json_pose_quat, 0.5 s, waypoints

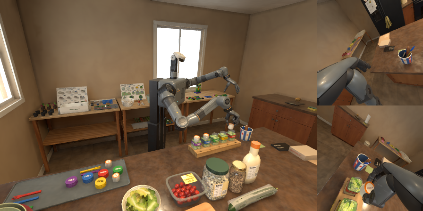R 580 -38 187, -1 0 -100, 81 59 -1, 32, tips 17 22 123, 26 70 125, 6 71 124, -14 42 56. L 514 382 358, 1 -1 -100, -100 0 -1, 96, tips 17 13 122, 29 -106 123, 6 -107 125, -18 -107 121. Base. Camera 626 -1273 701, -47 82 -32, 87 50 1
{"right": {"position": [0.580, -0.038, 0.187], "rotation": [0.004, -0.452, -0.892, 0.004], "gripper": 0.032, "thumb": [0.017, 0.022, 0.123], "index": [0.026, 0.070, 0.125], "middle": [0.006, 0.071, 0.124], "ring": [-0.014, 0.042, 0.056]}, "left": {"position": [0.514, 0.382, 0.358], "rotation": [0.000, 0.706, -0.708, 0.005], "gripper": 0.096, "thumb": [0.017, 0.013, 0.122], "index": [0.029, -0.106, 0.123], "middle": [0.006, -0.107, 0.125], "ring": [-0.018, -0.107, 0.121]}, "base": [0.000, 0.000, 0.000]}

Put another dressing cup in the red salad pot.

{"right": {"position": [0.592, -0.002, 0.175], "rotation": [0.006, -0.426, -0.905, -0.005], "gripper": 0.017, "thumb": [0.017, 0.031, 0.122], "index": [0.026, 0.065, 0.124], "middle": [0.006, 0.067, 0.124], "ring": [-0.013, 0.042, 0.057]}, "left": {"position": [0.513, 0.382, 0.358], "rotation": [0.001, 0.706, -0.708, 0.005]}}
